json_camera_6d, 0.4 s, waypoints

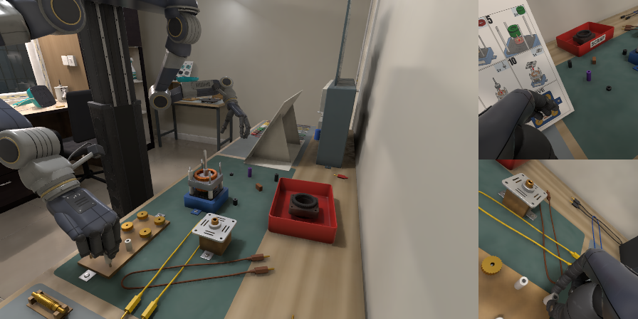R -262 182 473, -2 92 39, 92 17 -35, 0, tips 15 35 124, 16 57 125, 6 44 70, -10 40 62, -21 39 56. L -29 -117 1050, -25 97 3, -82 -23 52, 95, tips 15 8 124, 21 -101 126, 4 -102 125, -13 -102 121, -28 -100 105. Base. Camera 1202, 2 -92 -39
{"right": {"position": [-0.262, 0.182, 0.473], "rotation": [0.392, -0.355, 0.849, 0.920, 0.167, -0.355], "gripper": 0.000, "thumb": [0.015, 0.035, 0.124], "index": [0.016, 0.057, 0.125], "middle": [0.006, 0.044, 0.070], "ring": [-0.010, 0.040, 0.062], "little": [-0.021, 0.039, 0.056]}, "left": {"position": [-0.029, -0.117, 1.050], "rotation": [-0.510, -0.110, -0.853, -0.822, -0.228, 0.521], "gripper": 0.095, "thumb": [0.015, 0.008, 0.124], "index": [0.021, -0.101, 0.126], "middle": [0.004, -0.102, 0.125], "ring": [-0.013, -0.102, 0.121], "little": [-0.028, -0.100, 0.105]}, "base": [0.000, 0.000, 0.000]}

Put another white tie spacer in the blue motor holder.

{"right": {"position": [-0.231, 0.111, 0.487], "rotation": [0.392, -0.355, 0.849, 0.920, 0.168, -0.354], "gripper": 0.000, "thumb": [0.016, 0.045, 0.121], "index": [0.018, 0.046, 0.122], "middle": [0.006, 0.044, 0.066], "ring": [-0.010, 0.040, 0.058], "little": [-0.021, 0.039, 0.053]}, "left": {"position": [-0.029, -0.117, 1.050], "rotation": [-0.510, -0.110, -0.853, -0.822, -0.228, 0.522], "gripper": 0.095, "thumb": [0.015, 0.008, 0.124], "index": [0.021, -0.101, 0.126], "middle": [0.004, -0.102, 0.125], "ring": [-0.013, -0.102, 0.121], "little": [-0.028, -0.101, 0.104]}, "base": [0.000, 0.000, 0.000]}
